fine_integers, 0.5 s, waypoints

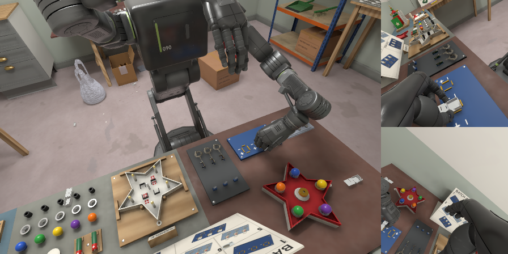R 436 28 1188, 0 0 -100, 100 0 0, 96, tips 15 -12 123, 21 106 124, 4 106 125, -13 107 122, -28 104 102. L 482 170 818, -21 1 -98, -2 100 2, 8, tips 15 -30 125, 15 -60 126, 7 -44 67, -10 -41 60, -21 -41 54. Base. Camera 817 -205 1420, -65 20 -74, 37 93 -8
43640,2782,118752,-22200,-22208,-14,9600,1494,-1203,12306,2111,10564,12424,394,10632,12533,-1255,10668,12163,-2815,10435,10223,48159,16983,81809,251,-29311,-213,768,1515,-2961,12455,1543,-6020,12602,668,-4437,6675,-1035,-4132,5953,-2135,-4079,5387,0,0,0

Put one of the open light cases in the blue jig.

43650,2795,118748,-22200,-22206,-26,9600,1492,-1200,12307,2112,10562,12425,393,10631,12533,-1256,10666,12164,-2816,10434,10224,48192,17008,81048,355,-29373,-231,0,1568,-3361,12405,1593,-5618,12552,660,-4426,6677,-1049,-4130,5968,-2076,-4079,5368,6,-10,-2
